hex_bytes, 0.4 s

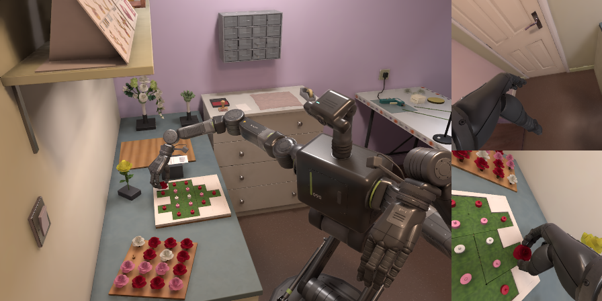R -318 898 1350, 1 100 1, -61 2 -79, 35, tips 15 20 124, 24 69 126, 6 72 126, -10 41 60, -22 41 55. L 302 553 523, 0 100 0, 74 0 67, 96, tips 15 12 123, 21 -106 124, 4 -106 125, -13 -107 122, -28 -104 102. Base. Camera 973, -1 48 88, 100 3 0

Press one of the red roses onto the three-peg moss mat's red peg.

80181580A800800800CA48008008008008008008008008008008008008008008008008047FE800800800000800800800800800800800800800800800800800800800800800800
